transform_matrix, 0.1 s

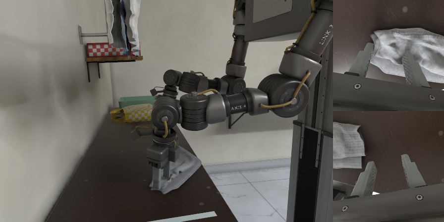R 466 -275 892, 26 -1 -97, 53 -83 15, 44. L 531 121 827, 6 -15 -99, -59 -80 9, 50. Base. Camera 605 752 1162, -15 -97 -20, -99 16 -4
right matrix: 0.808 0.529 0.260 0.466 0.550 -0.835 -0.009 -0.275 0.212 0.150 -0.966 0.892; gripper: 0.044
left matrix: 0.802 -0.594 0.060 0.531 -0.581 -0.799 -0.154 0.121 0.139 0.089 -0.986 0.827; gripper: 0.050
base: 0.000 0.000 0.000

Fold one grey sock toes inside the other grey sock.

right matrix: 0.808 0.529 0.260 0.466 0.550 -0.835 -0.009 -0.276 0.212 0.150 -0.966 0.892
left matrix: 0.802 -0.594 0.061 0.531 -0.580 -0.800 -0.154 0.122 0.140 0.088 -0.986 0.818
